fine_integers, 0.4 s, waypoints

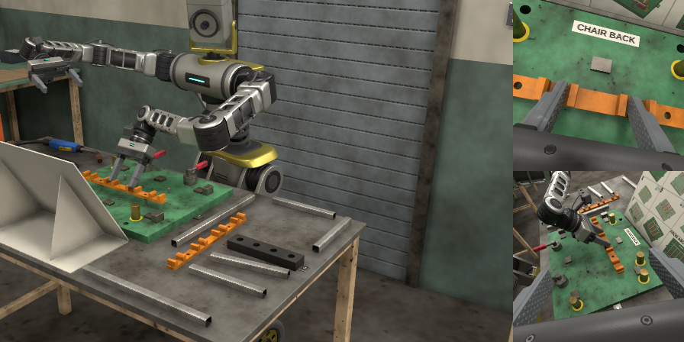R 437 -270 303, 2 91 -42, 100 -2 0, 110. L 443 40 73, 61 11 -79, 18 -98 0, 69. Base. Camera 1321 1393 726, -68 -63 -36, -69 73 2
43702,-27023,30334,-15432,-15075,-9796,11000,44314,4047,7325,-29007,-2659,-10063,6872,0,0,0

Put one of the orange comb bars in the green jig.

43659,-27037,30357,-15431,-15075,-9802,11000,44062,4090,5373,-29048,-2643,-9975,5861,13,5,8
